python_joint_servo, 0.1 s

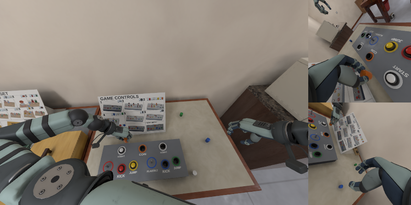R joints 149 80 63 133 67 -24 -75, 368 -243 1132, 0 0 -100, 64 77 0, 33, tips 12 16 104, 20 62 105, 5 62 105, -8 34 55. L joints 69 93 96 138 46 -6 -117, 297 242 938, 0 1 -100, -34 94 1, 16, tips 13 -24 104, 20 -52 106, 6 -53 105, -8 -36 47. Torso joints 790. Base. Head 16 49. Camera 127 22 1520, 63 18 -76, 28 -96 0
right.servo_j([2.597, 1.390, 1.101, 2.317, 1.169, -0.419, -1.312])
right.gripper.move(0.033)
right.move_thumb(0.012, 0.016, 0.104)
right.move_index(0.020, 0.062, 0.105)
right.move_middle(0.005, 0.062, 0.105)
right.move_ring(-0.008, 0.034, 0.055)
left.servo_j([1.203, 1.620, 1.682, 2.416, 0.810, -0.108, -2.040])
left.gripper.move(0.016)
left.move_thumb(0.013, -0.024, 0.104)
left.move_index(0.020, -0.052, 0.106)
left.move_middle(0.006, -0.053, 0.105)
left.move_ring(-0.008, -0.036, 0.047)
torso.move(0.790)
base.move(0.000, 0.000, 0.000)
head.move(0.280, 0.858)

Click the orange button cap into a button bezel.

right.servo_j([2.598, 1.390, 1.102, 2.316, 1.170, -0.421, -1.312])
left.servo_j([1.190, 1.424, 1.692, 2.434, 0.853, -0.033, -2.016])
left.gripper.move(0.001)
left.move_thumb(0.014, -0.043, 0.098)
left.move_index(0.018, -0.041, 0.102)
left.move_middle(0.005, -0.044, 0.101)
left.move_ring(-0.008, -0.035, 0.047)
base.move(0.000, 0.000, -0.001)
head.move(0.277, 0.858)
